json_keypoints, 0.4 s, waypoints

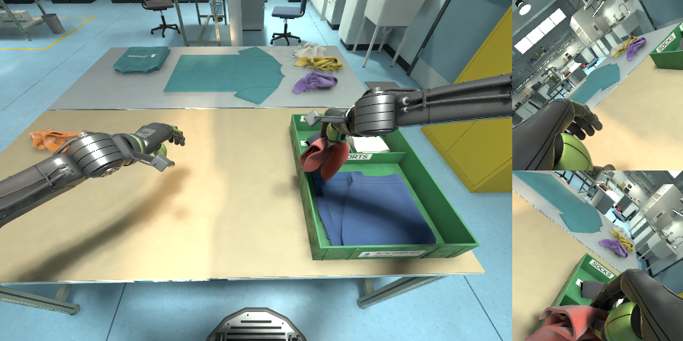R 538 -192 1041, 13 0 -99, 99 -1 13, 4, tips 11 40 123, 21 57 125, 4 59 126, -13 53 123, -28 53 109. L 518 223 1019, 33 -8 -94, -91 24 -34, 50, tips 15 -15 125, 21 -79 125, 4 -80 126, -13 -80 121, -27 -82 109. Base. Head 0 50. Camera 100 -1 1441, 64 0 -77, 0 -100 0
{"right": {"points": [521.7, -191.3, 1159.5, 526.2, -191.7, 1039.0, 549.5, -191.9, 1042.2], "thumb": [10.9, 39.6, 123.3], "index": [21.4, 57.2, 125.4], "middle": [4.0, 59.1, 126.2], "ring": [-12.8, 53.1, 122.6], "little": [-27.8, 52.9, 109.0]}, "left": {"points": [478.9, 232.3, 1131.9, 486.4, 231.3, 1007.2, 549.8, 214.5, 1030.5], "thumb": [15.0, -14.8, 124.7], "index": [21.2, -79.3, 125.3], "middle": [3.8, -79.5, 125.5], "ring": [-12.8, -80.2, 121.5], "little": [-27.5, -82.2, 109.4]}, "base": [0.0, 0.0, 0.000], "head": [0.001, 0.872]}

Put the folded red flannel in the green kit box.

{"right": {"points": [522.8, -191.7, 1159.0, 528.9, -192.3, 1038.7, 548.7, -192.4, 1041.4], "thumb": [16.7, 57.8, 116.3], "index": [19.9, 46.9, 121.0], "middle": [4.4, 51.2, 122.4], "ring": [-12.5, 51.5, 121.9]}, "left": {"points": [480.0, 232.1, 1131.5, 487.3, 230.9, 1006.8, 550.9, 214.1, 1030.1], "thumb": [15.1, -14.7, 124.7], "index": [21.2, -79.1, 125.3], "middle": [3.9, -79.2, 125.5], "little": [-27.4, -82.3, 109.4]}, "base": [3.0, -90.6, -0.001]}
